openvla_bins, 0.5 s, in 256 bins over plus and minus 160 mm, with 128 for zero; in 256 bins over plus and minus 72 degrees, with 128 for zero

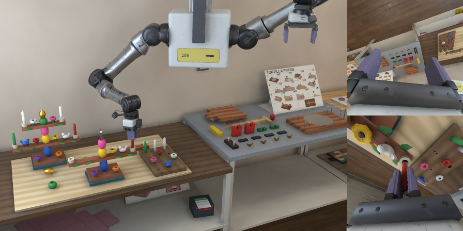R -201 103 1905, 0 93 38, 31 -36 88, 13. L 500 -304 1550, 0 92 39, -99 -4 10, 94. Base. Camera 1037, 0 -92 -39

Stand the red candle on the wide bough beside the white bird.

128 137 132 128 128 129 24 128 128 128 128 128 128 255 128 128 128
